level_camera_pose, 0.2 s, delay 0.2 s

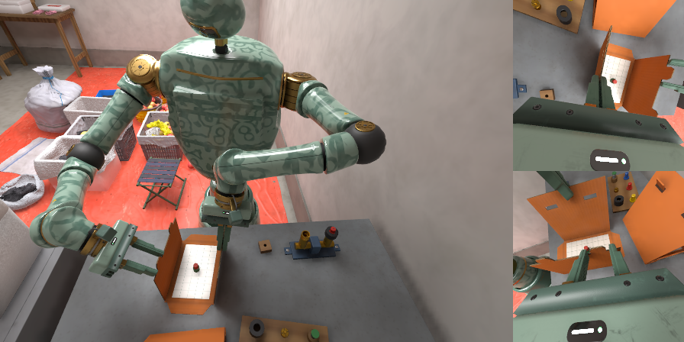R -210 571 285, 80 60 -3, -3 -1 -100, 38. L -52 555 328, -10 92 -37, -99 -10 3, 2. Base. Camera 709, 4 67 74, 100 -6 0
R447643321580560497497499400038 L487639332490592463401490503002 B500500500

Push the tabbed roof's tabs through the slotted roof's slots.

R451652322586552497497499400000 L482639332501593463400503503000
